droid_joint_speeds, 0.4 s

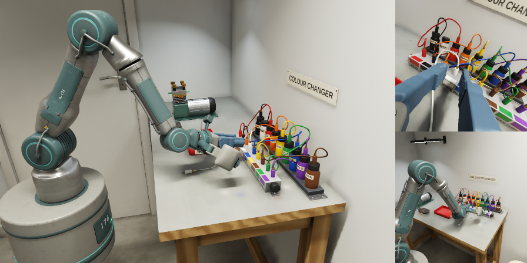R joints 3 26 128 140 53 12, 653 100 80, 84 48 -27, 51 -85 8, 30. Torso joints 36. Base. Camera 577 -801 506, -7 92 -39, 100 6 -4

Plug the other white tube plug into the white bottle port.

[-0.24, -0.63, 0.14, 0.23, -1.48, -0.23, 0.66, 0.000, 0.000, 0.000, 0.000]
